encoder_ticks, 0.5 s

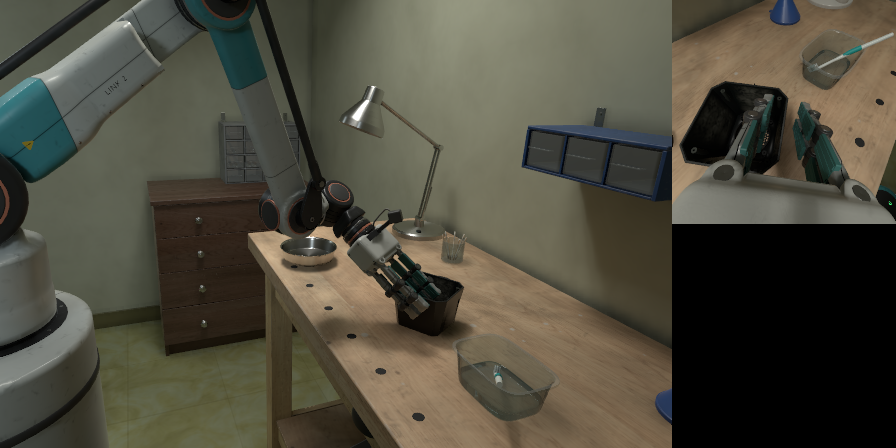R joints 26 53 157 -51 75 -90, 530 -453 79, -9 -79 -61, -96 24 -16, 38. Torso joints 208. Camera -295 -606 480, 89 35 -30, 38 -92 4
2343,2646,3838,1468,2898,1020,38,208

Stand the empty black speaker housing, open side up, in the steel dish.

2344,2646,3837,1469,2899,1019,2,208
